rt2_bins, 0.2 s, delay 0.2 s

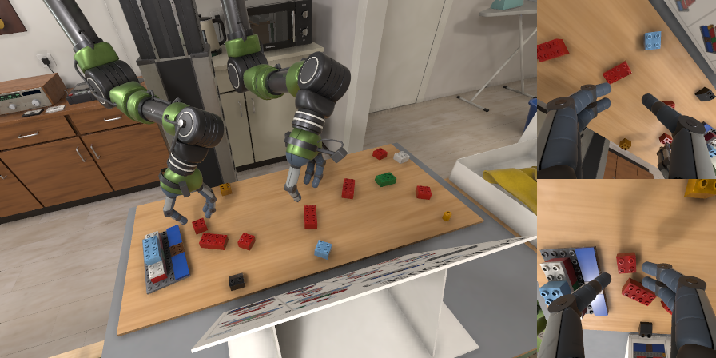R 469 61 68, 0 0 -100, -32 95 0, 41, tips 0 -30 146, 12 29 147, -12 29 147. L 507 332 139, -1 1 -100, 71 -70 -1, 41, tips 0 30 145, 12 -29 146, -12 -29 146. Camera 941 231 547, -76 4 -64, 13 99 -9

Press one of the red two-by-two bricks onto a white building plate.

0 128 128 128 128 128 128 170 128 128 128 128 128 128 128 128 128 124 167 121 129 128 141 171 128 128 128 128 128 128 128 128 128
